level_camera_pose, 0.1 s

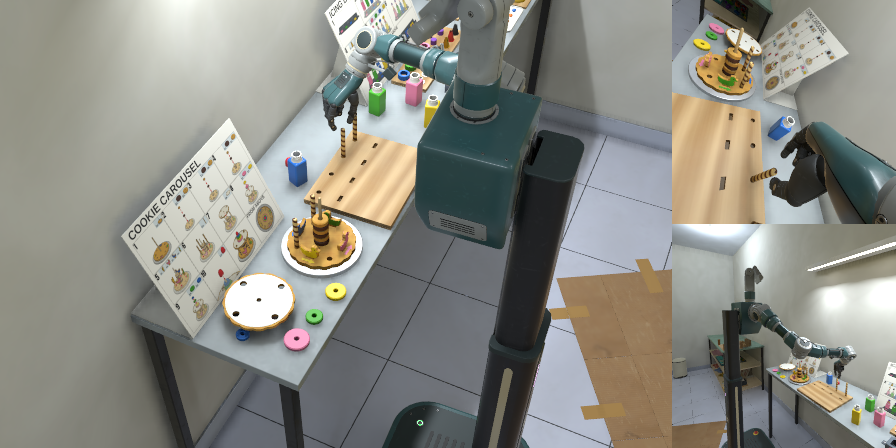R -15 1397 1720, 0 100 0, -84 0 -55, 19, tips 15 23 124, 15 71 126, 6 44 74, -10 40 66, -22 39 60. Base. Camera 1530, -2 72 70, 100 2 0
R496849680500600500416500445019t500500500i500500500m500500500r500500500l500500500 B500500500

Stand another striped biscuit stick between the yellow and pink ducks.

R496851681500600500416500445019t500500501
